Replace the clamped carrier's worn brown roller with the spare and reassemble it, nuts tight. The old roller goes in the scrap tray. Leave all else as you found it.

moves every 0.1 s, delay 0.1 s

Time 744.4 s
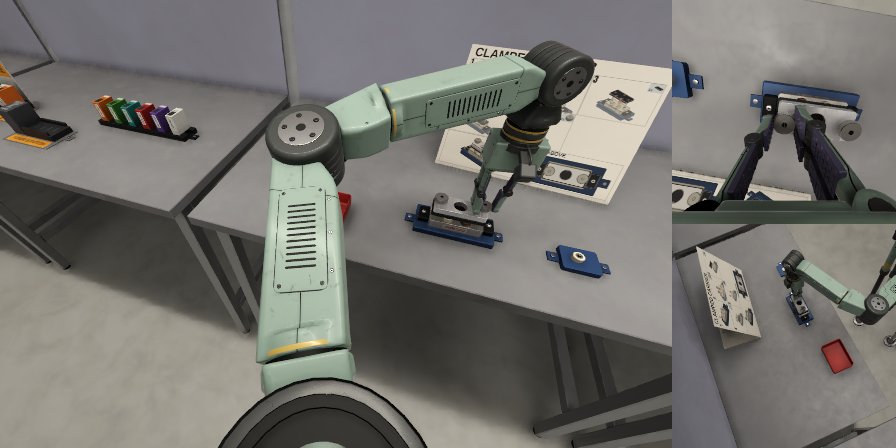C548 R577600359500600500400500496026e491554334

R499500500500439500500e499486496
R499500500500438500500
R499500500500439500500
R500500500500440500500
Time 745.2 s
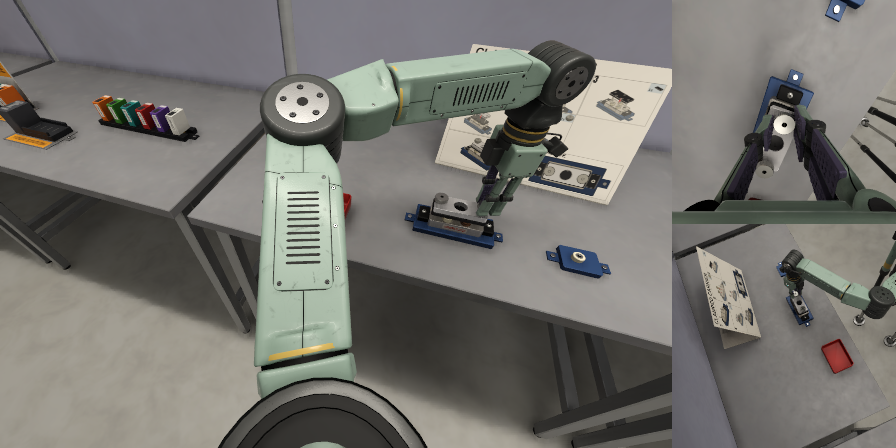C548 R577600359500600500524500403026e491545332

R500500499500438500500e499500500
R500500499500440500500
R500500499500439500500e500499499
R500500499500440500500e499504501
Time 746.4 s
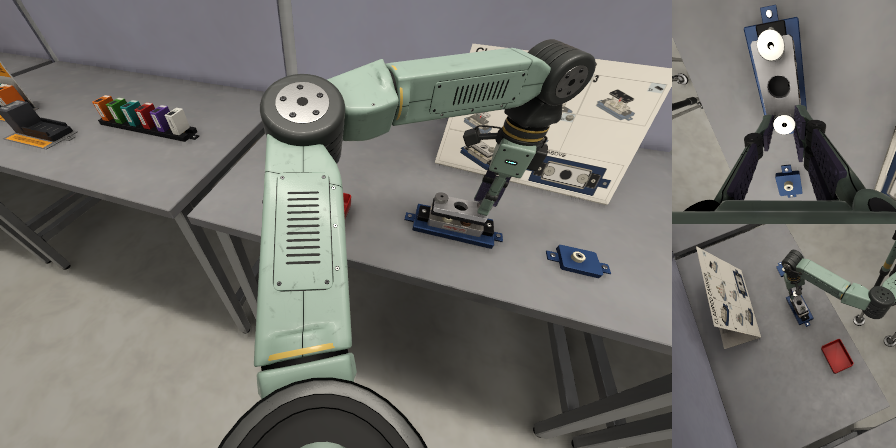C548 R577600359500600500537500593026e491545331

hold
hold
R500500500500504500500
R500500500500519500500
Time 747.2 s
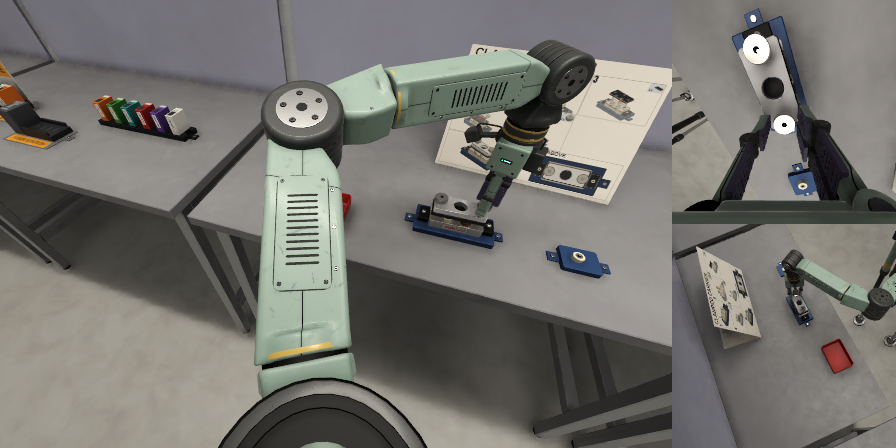C548 R577600359500600500574500567034e491549333

R500500500500557500500
R500501500500556500500
R500500500500556500500
R500500500500556500500
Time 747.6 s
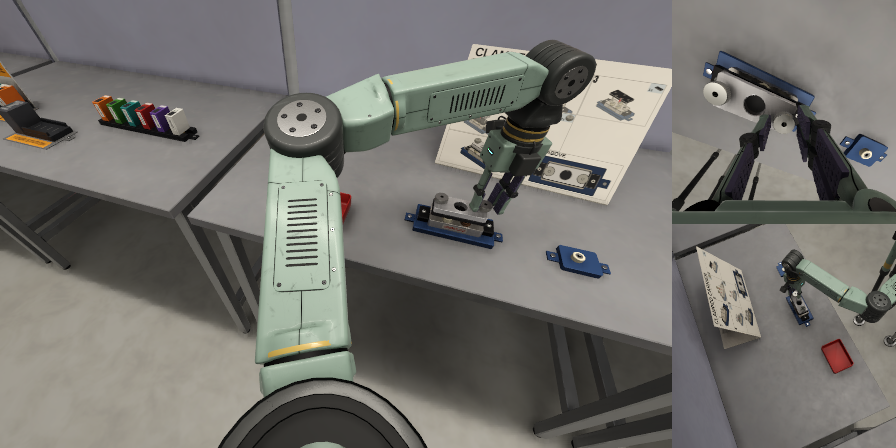C548 R577600359500600500600500491034e491553334

R501500500500557500500e501512503
R500501500500556500500
R500501500500557500500
R500500500500556500500e499497499
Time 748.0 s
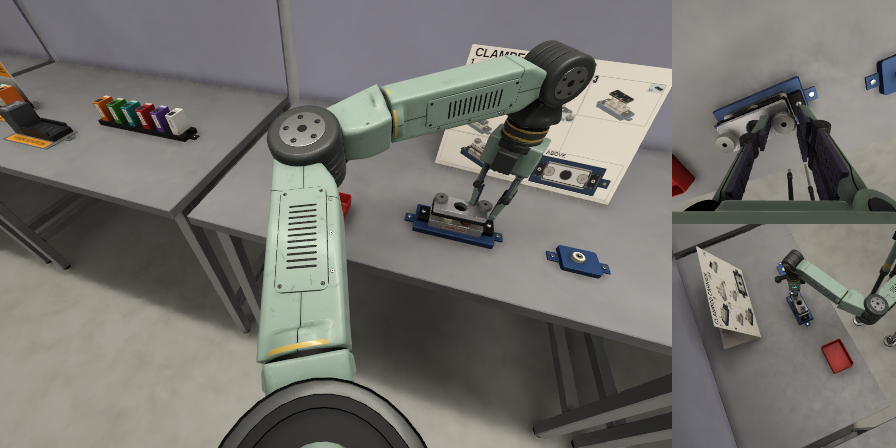C548 R577600359500600500560500420034e491557335

R500500499500555500500
R500499500500556500500
R500500500500557500500
R500500500500556500500e499496499
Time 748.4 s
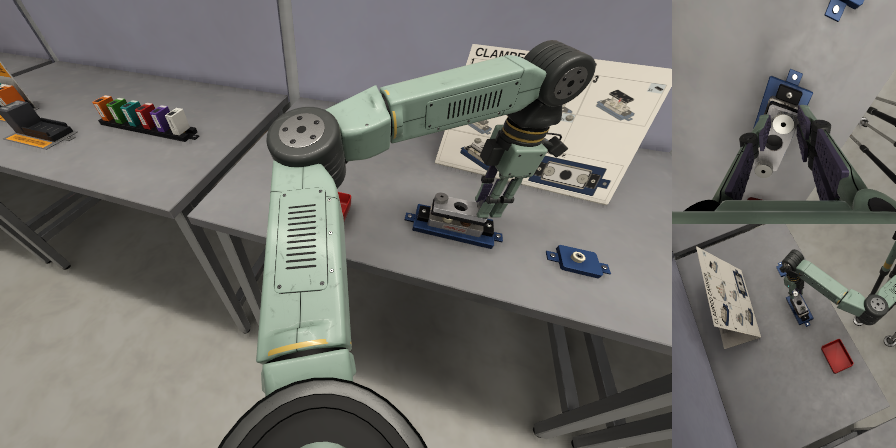C548 R577600359500600500483500401034e491557335

R500500500500556500500e499491498
R500500500500556500500
R500500500500555500500
R500500500500556500500e501504501
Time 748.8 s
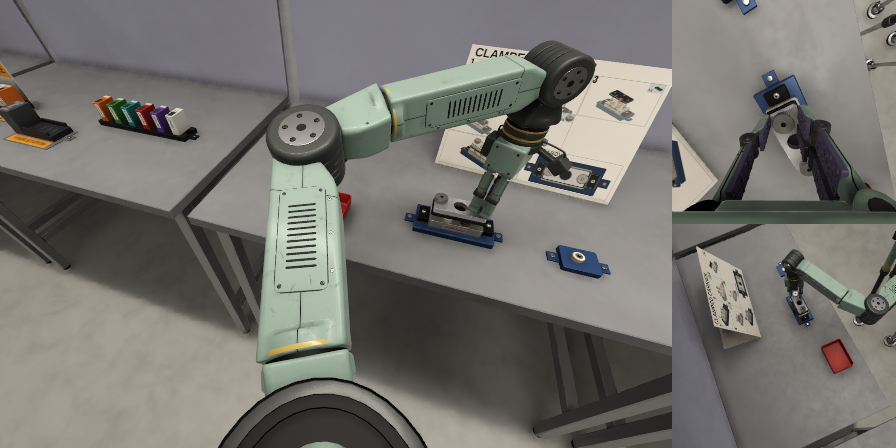C548 R577600359500600500416500446034e491557335

R500500500500556500500e501494499
R500500500500556500500
R500500500500555500500
R500501500500556500500
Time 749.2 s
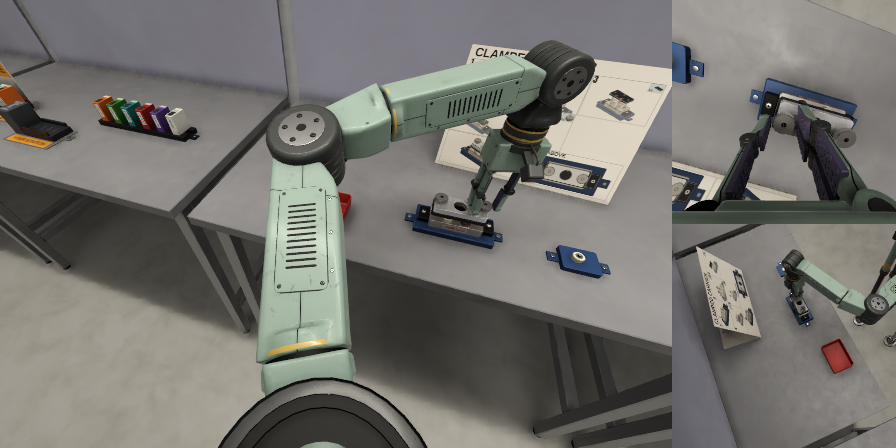C548 R577600359500600500403500524034e491557335

R500500500500553500466
R500500500500537500500
R500500500500520500500
hold
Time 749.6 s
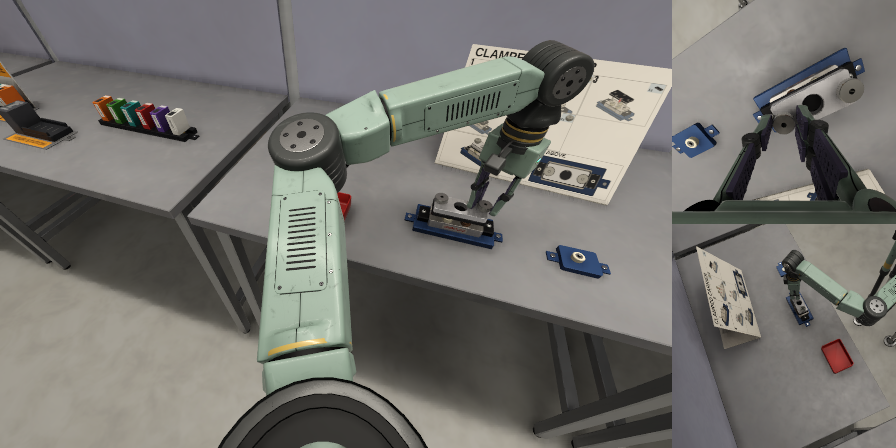C548 R577600359500600500437500578027e491559335

hold
R500500500500500500500
hold
R500500500500498500500
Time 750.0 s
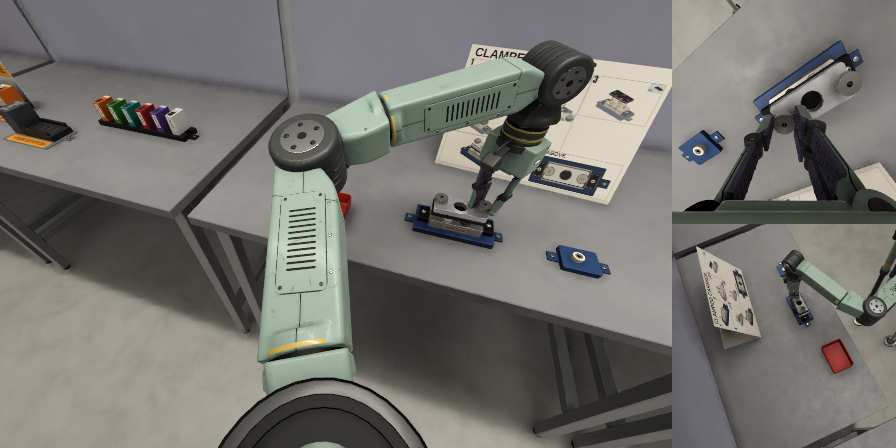C548 R577600359500600500439500580026e491559335

R500500500500485500500
R500500500500469500500
R500500500500455501500
R500500500500447501500
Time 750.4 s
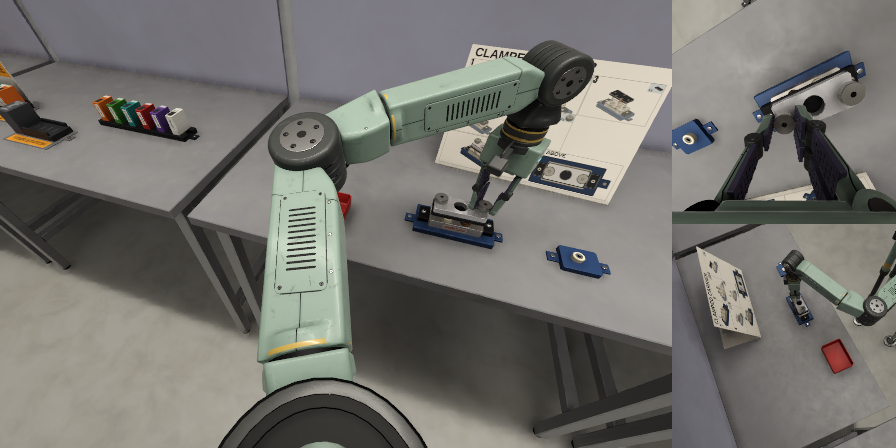C548 R577600359500600500419500558026e491557335

R500500500500443500500
R499500500500442500500
R499500500500441500500
R499500500500442500500
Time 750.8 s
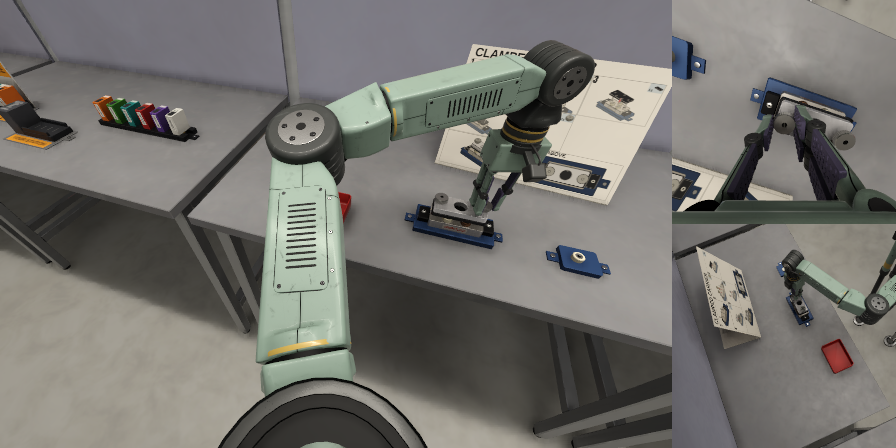C548 R577600359500600500402500479026e491553334

R500500500500441500500
R500500500500442500500
R499500500500442500500
R499500500500442500500
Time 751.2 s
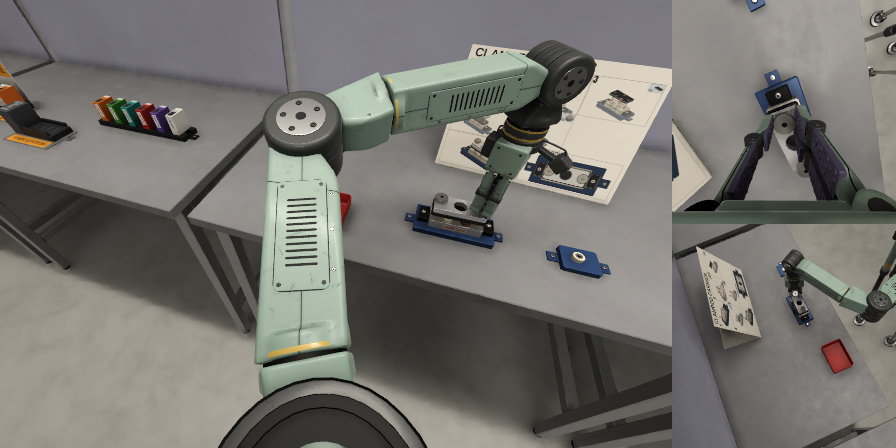C548 R577600359500600500452500412026e491549333

R499500500500443500500
R500500499500442500500
R500500499500442500500e500498499
R500500499500443500500
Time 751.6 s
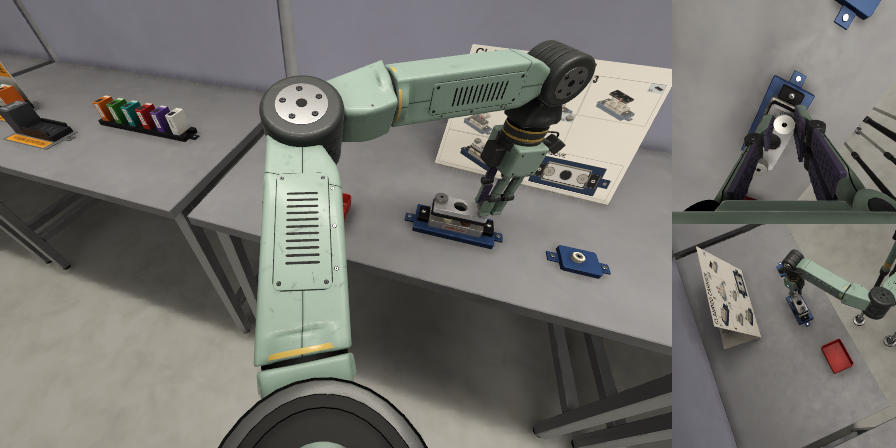C548 R577600359500600501535500406026e491545331

R500500499500443500500e501497499
R500500499500441500500e500502501
R500500499500442500500
R500500499500442500500e500502501
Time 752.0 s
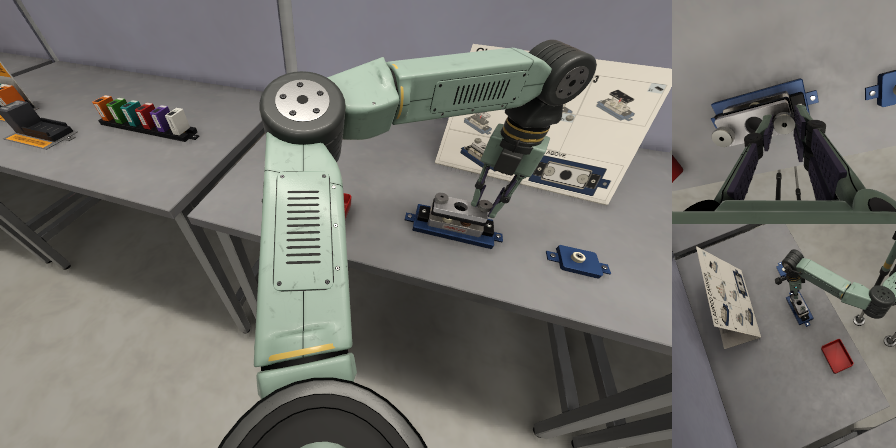C548 R577600359500600500593500464026e491544331

R500500500500443500500e500504501
R500500500500442500500
R500500500500442500500e500501500
R500499500500442500500e499503501
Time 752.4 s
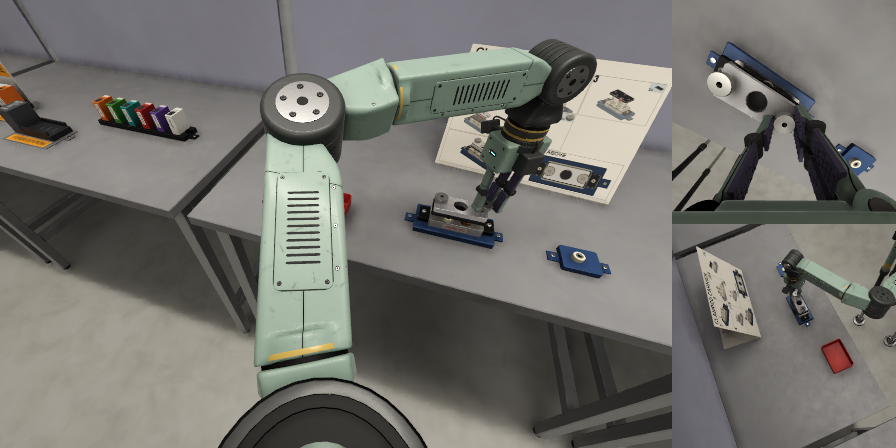C548 R577600359499600500589500546026e491544331

R500499500500442499500
R500498500500444500500
R500498500500458500500
R501498500500471500500
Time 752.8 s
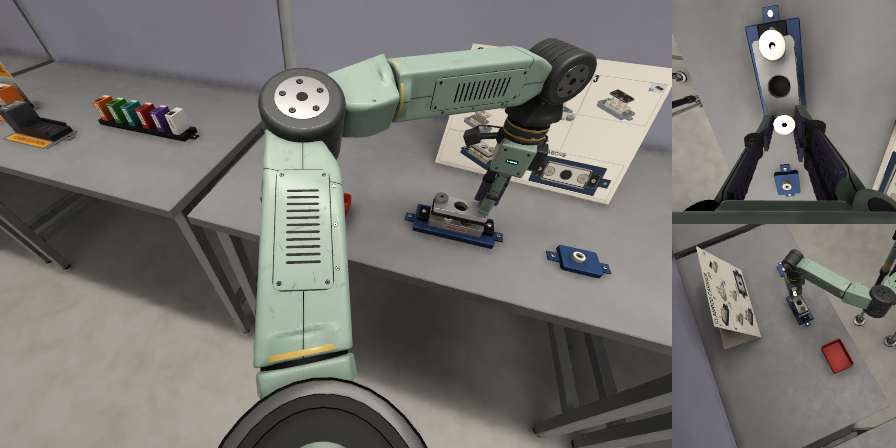C548 R576599359500600500528500596026e491541330

R500499500500486500500
hold
hold
R500496500
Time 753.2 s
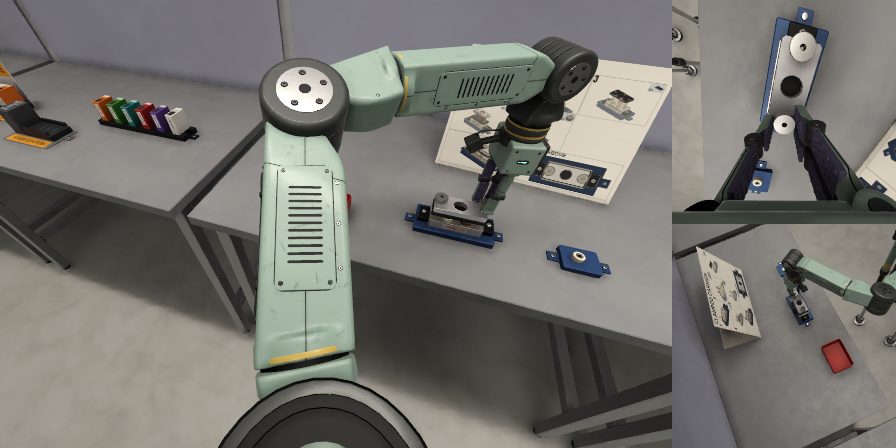C548 R577599359500600500510500599026e491540330

R501493501500503500500
R506494502500515500500
R512497503500530500500
R519500505500544500500
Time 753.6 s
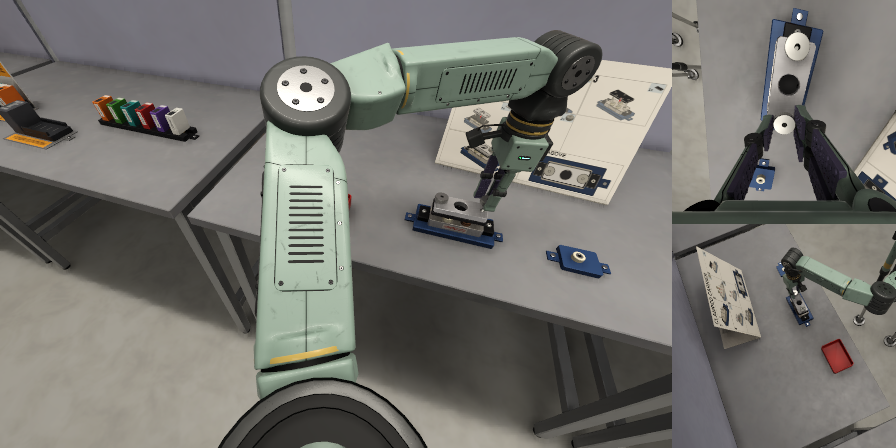C548 R578597359500600500526500597026e494541330

R522501506500553500500
R524505506500558500500
R523510506501558500500
R523517507501559499500
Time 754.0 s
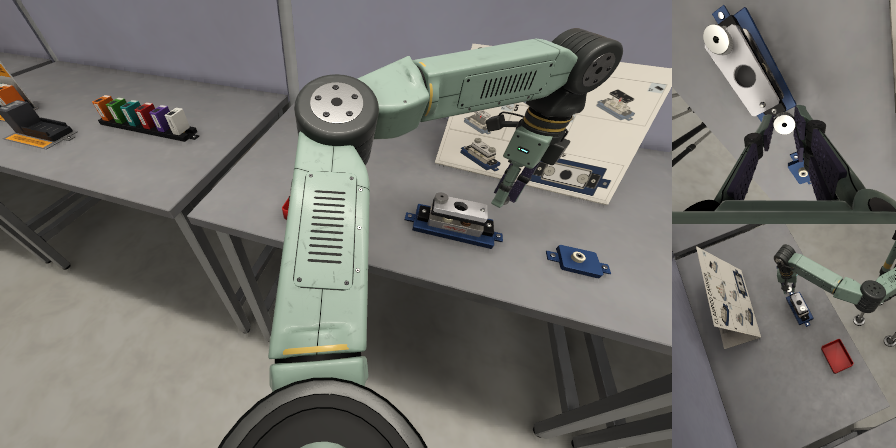C548 R587598362499600499586501552025e504548333

R523523507500560499500
R523527506500559500500
R522527506501555500500
R518524505501544499500
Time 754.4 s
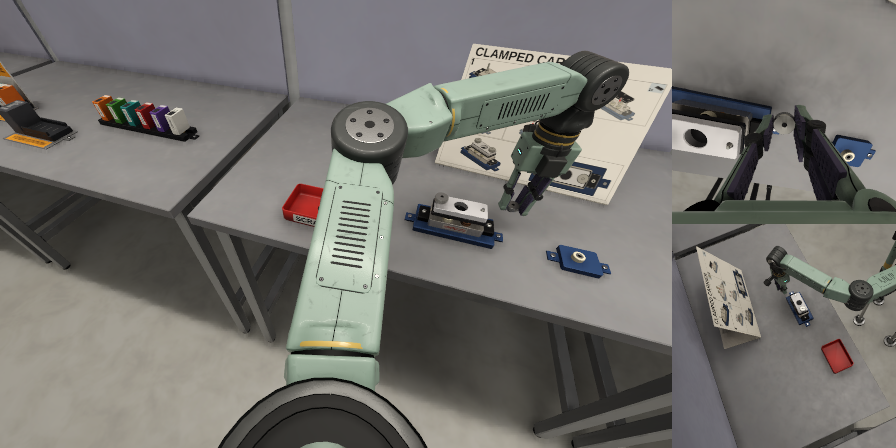C548 R597608364499600499595501468026e514557334

R512519503500531499500
R506515502500517499500
R503512500
R500508500
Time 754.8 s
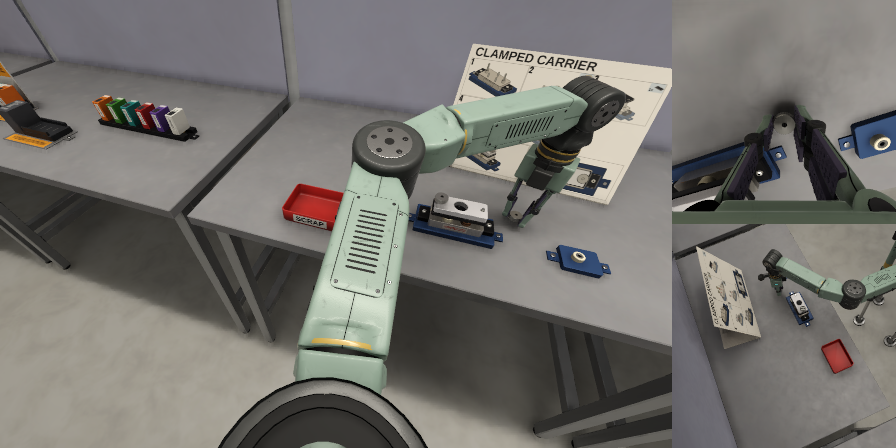C548 R602616366500600500576500435026e517561334

R499504500
R500502500500500500500
R500501500500500500512
hold
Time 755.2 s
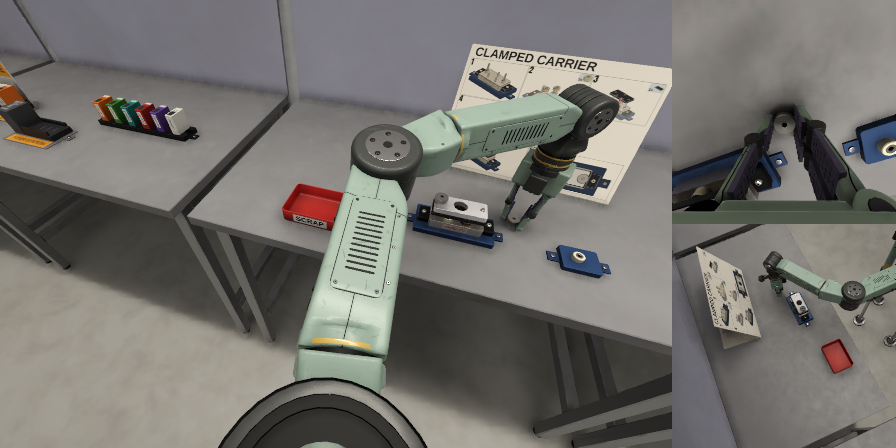C548 R602618366500600500576500435026e517562334

hold
hold
hold
hold
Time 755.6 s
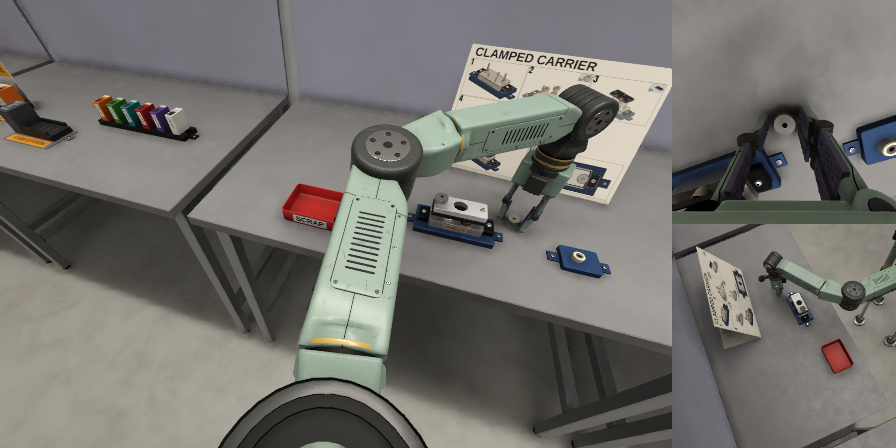C548 R602618366500600500576500435038e517562334

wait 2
R500493500
R500484500500501500500
R499469500500503500500
R496459500500508500500
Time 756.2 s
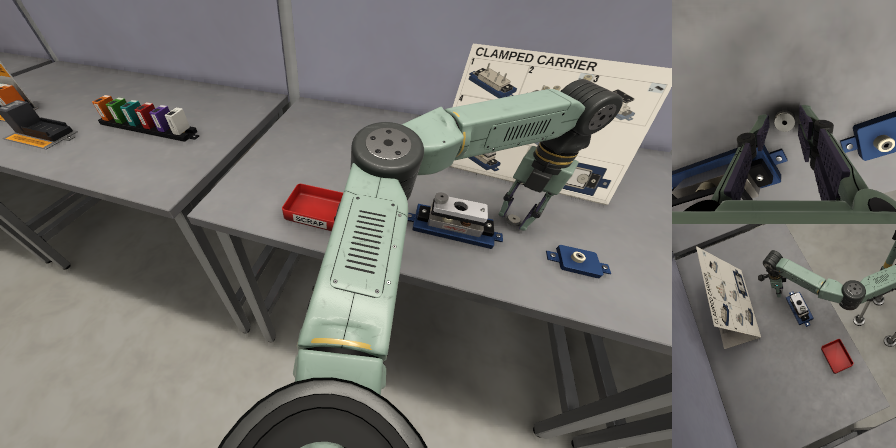C548 R602613366500600500575500434038e517559334

R489458500500523500500
R481464500500539500500
R475479500500549500500
R472491500500556501500
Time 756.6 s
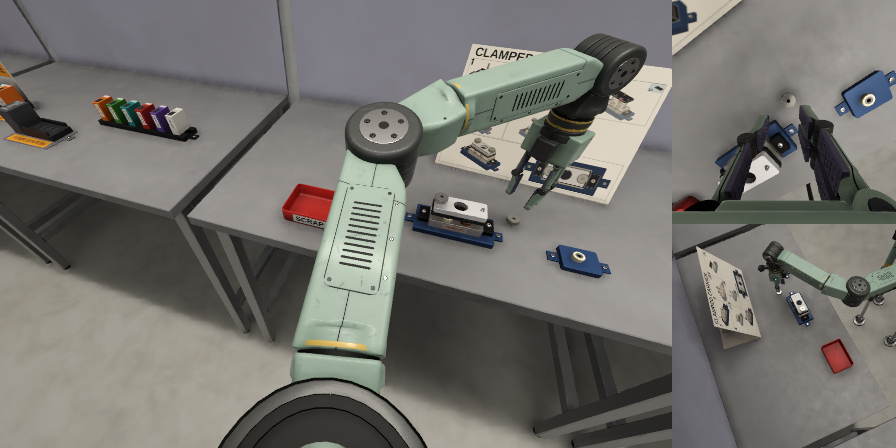C548 R596597366501600500542500409038e511553333

R472498500500559501500
R471499500500560500500
R471500500500559500500
R471500500500560500500e471499500
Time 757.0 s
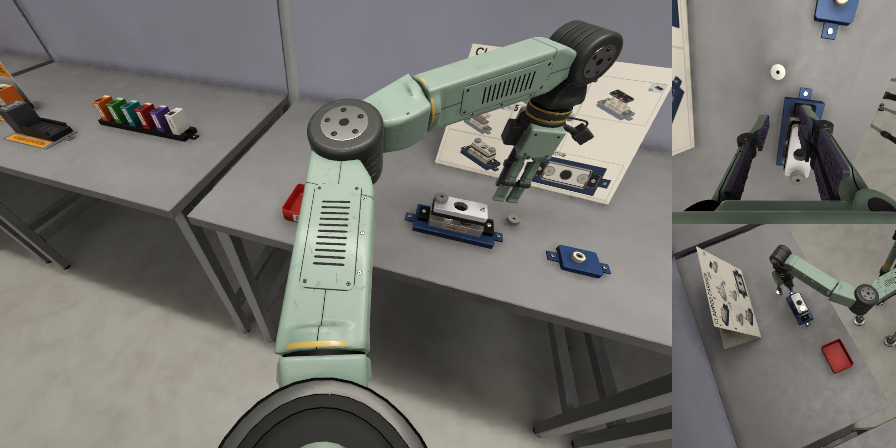C548 R584596366501600501459501409038e499554335

R472500500499559501500e472498498
R472500500499558501500
R471501500500560501500e473499497
R471501500500559500500e472496495
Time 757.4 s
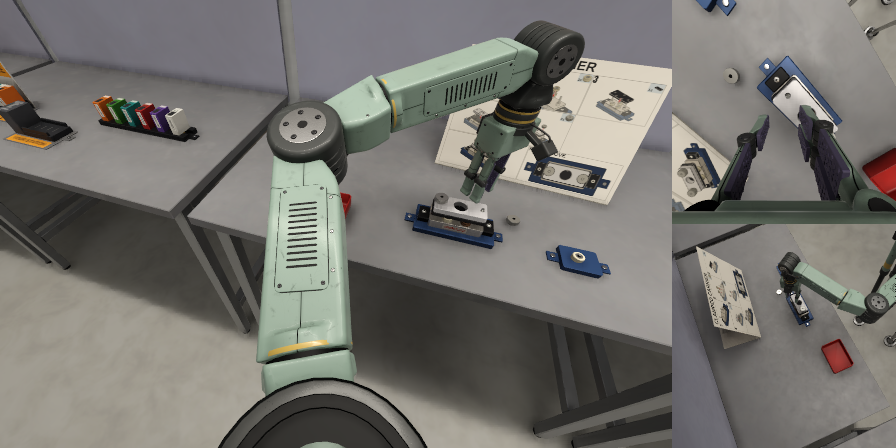C548 R571596366500600500404500472038e487554334

R471499499500559500500
R472500499499558501500
R478500500499547501500
R484501501500534500500e486493495
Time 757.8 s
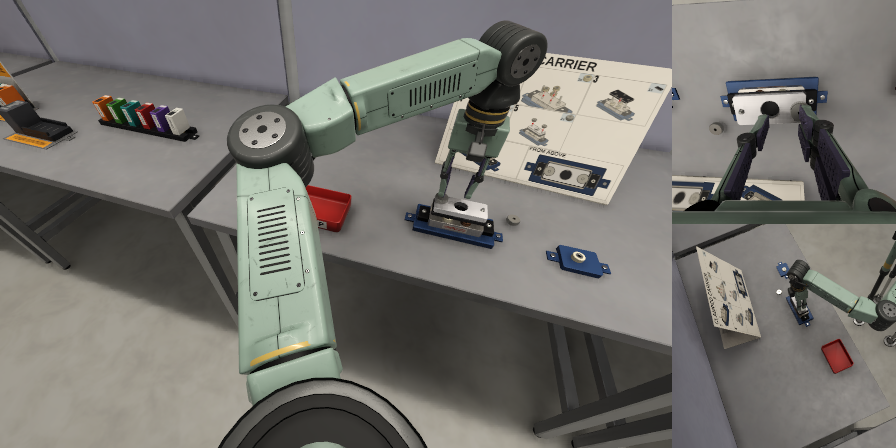C548 R560596365500600500415500553038e477556332

R491504500500520500500e490490495
R496507500
R500510500500502501500
R500511500
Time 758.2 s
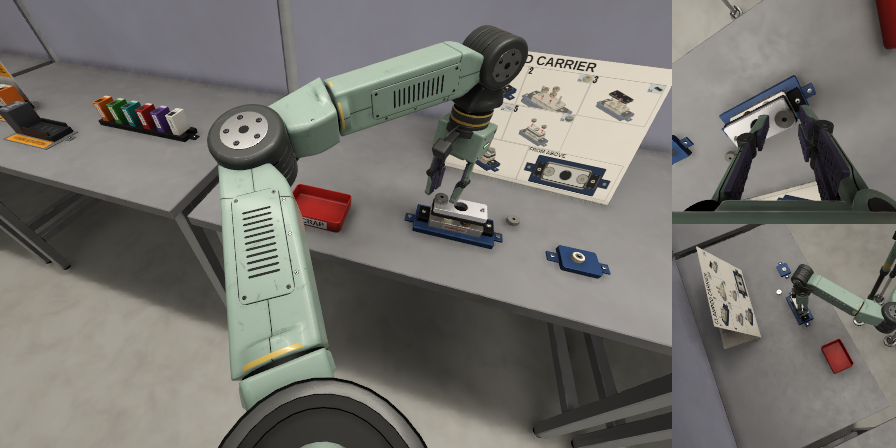C548 R556598366500600500431500572038e474554331

R500508499500500500500
R500505500500499500462
hold
R500501500500500500500
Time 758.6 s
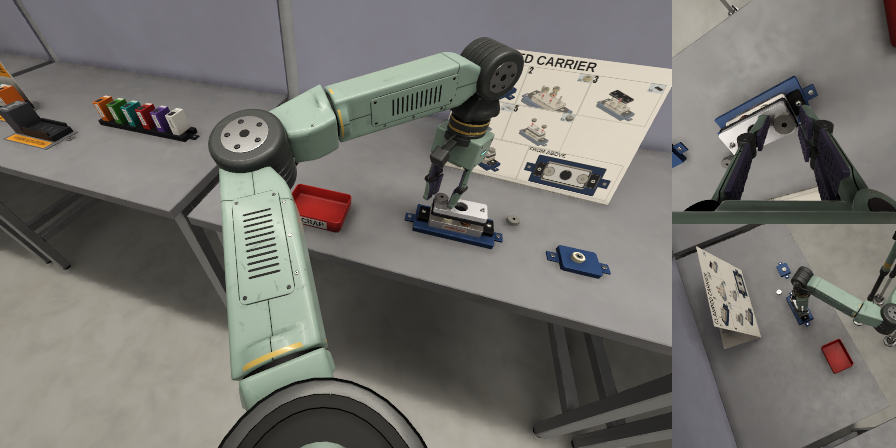C548 R556601365500600500431500572036e474555332

hold
hold
hold
hold
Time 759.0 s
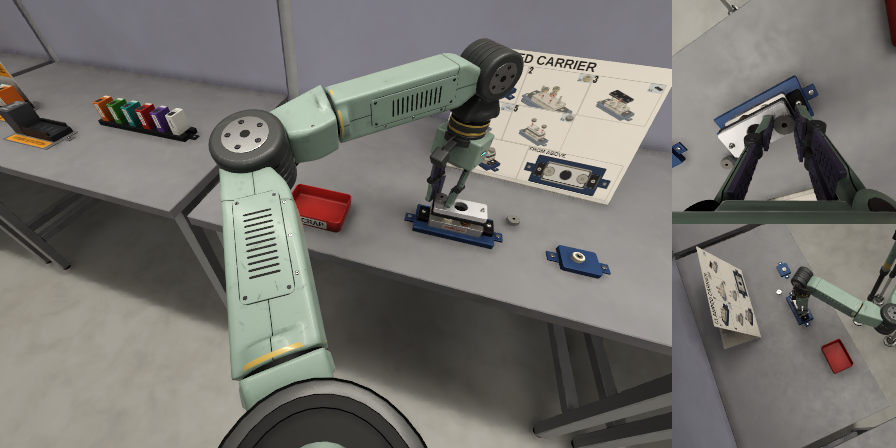C548 R556601365500600500431500572026e474556332

hold
hold
hold
R500500500500485500500
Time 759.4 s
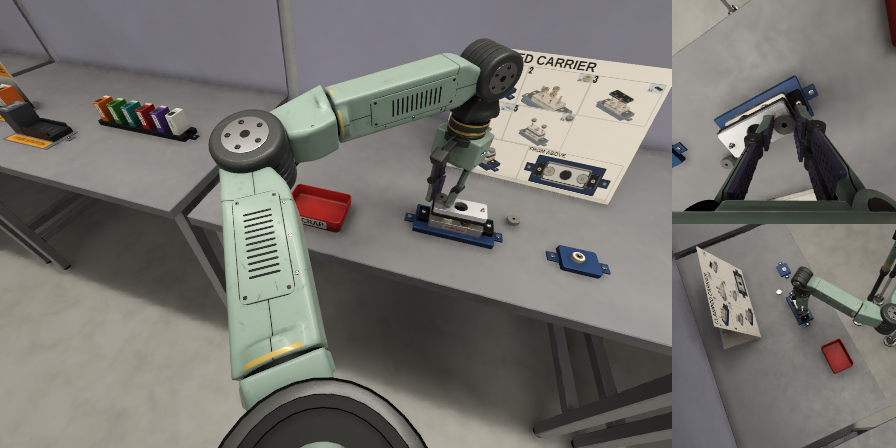C548 R556601365500600500431500572026e474556332

R500500500500468500500
R500500500500453500500
R500500500500444500500
R499500500500439500500
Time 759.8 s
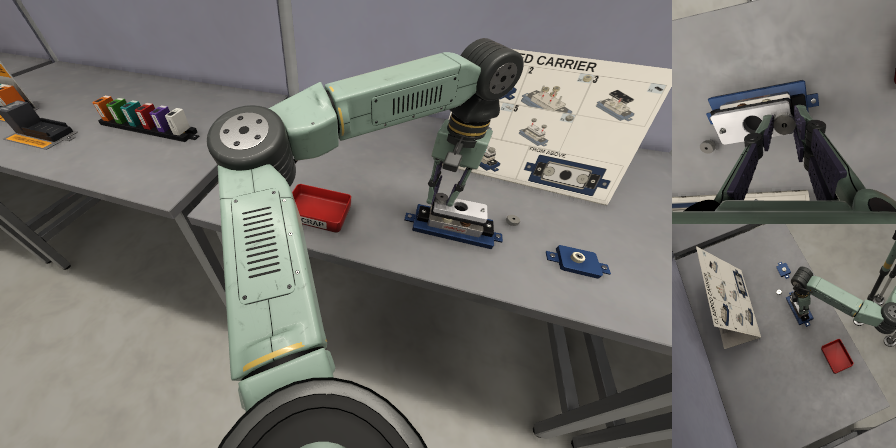C548 R556601365500600500404500529026e474552331

R499500500500440500500
R499500500500440500500
R500500500500440500500
R500500500500439500500
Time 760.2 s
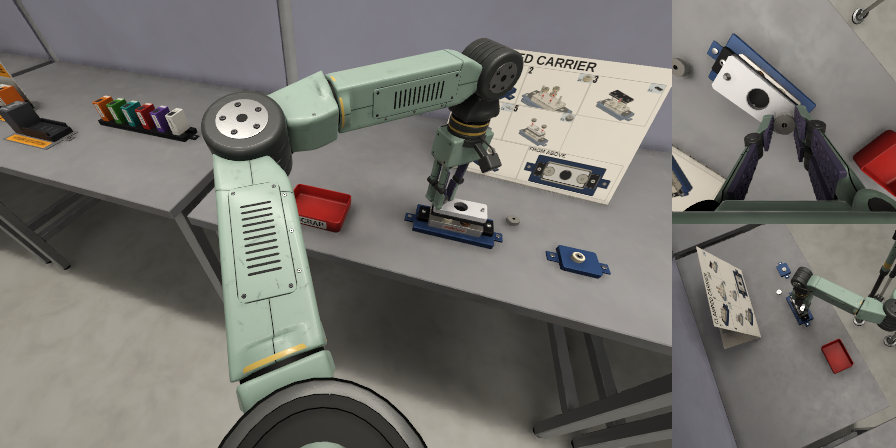C548 R556601366500600500417500444025e474547329

R499500500500439500500e499496498
R499500500500439500500
R500500499500440500500e499501500
R500500499500440500500e499503501
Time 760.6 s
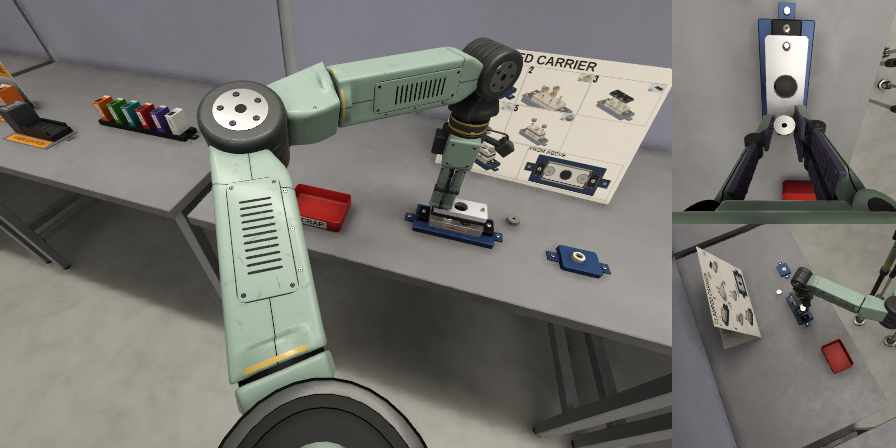C548 R556601366500600500492500400025e474545328

R500500499500439500500
R500500499500439500500e499501500
R500500499500440500500
R500500499500439500500e500501500
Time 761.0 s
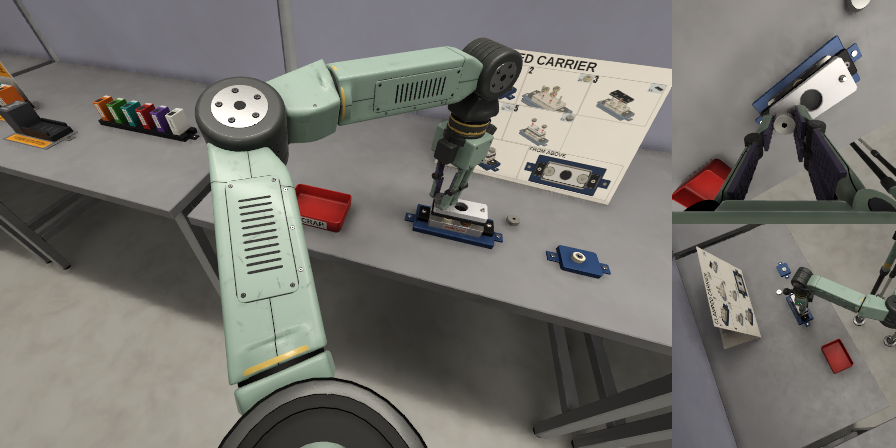C548 R556601366500600500572500431025e474545328

R500500499500439500500e500503501
R500500500500438500500
R500500500500438500500e501503502
R500500500500438500500
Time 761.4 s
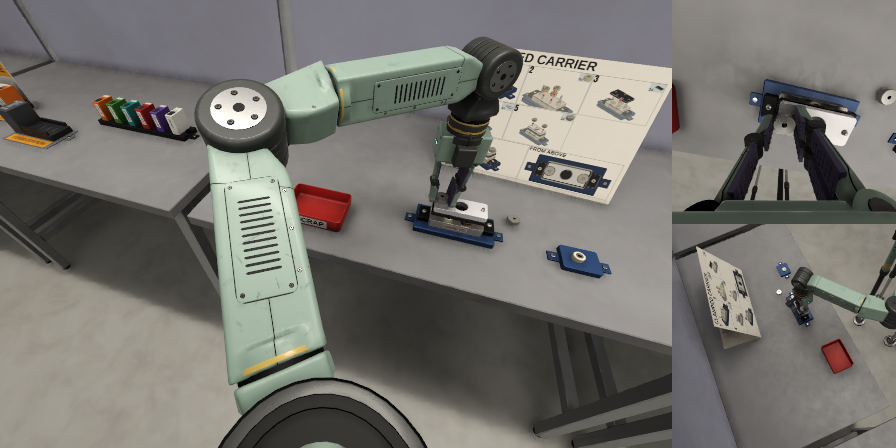C548 R556601366500600500599500513025e474545328

R501500500500439500500e501499500
R501500500500439500500e500503501
R500500500500443500500
R500500500500455500500
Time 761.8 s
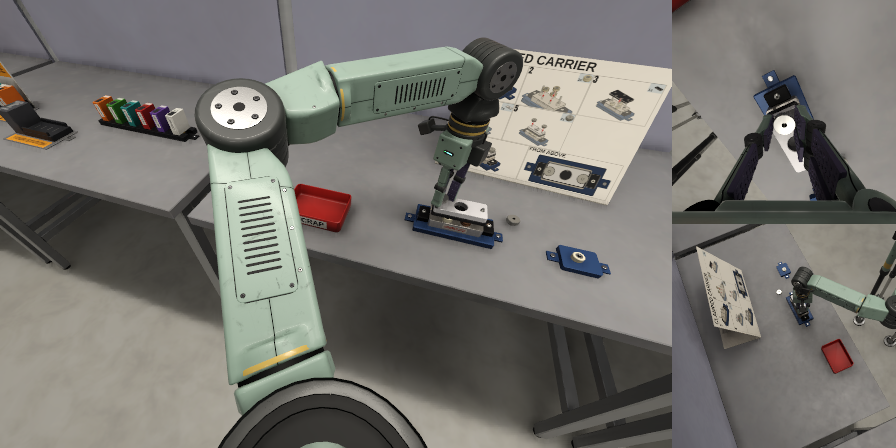C548 R556601365500600500552500585025e474545328

R500500500500472500510
R500500500500485500508
hold
hold
